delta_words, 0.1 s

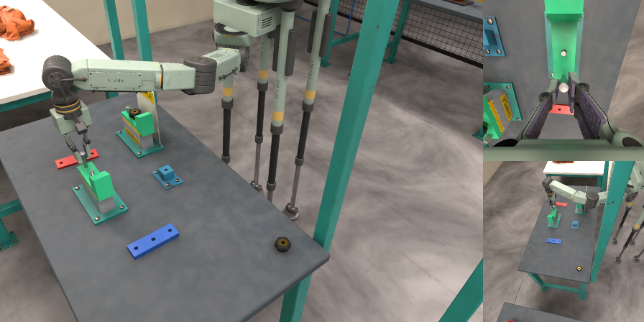R -427 683 855, 0 100 1, -78 1 -62, 16. Base. Camera 1632, 2 63 77, 100 -3 0

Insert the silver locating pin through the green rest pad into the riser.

R down 6 tipaway 0 close 16 B500500500
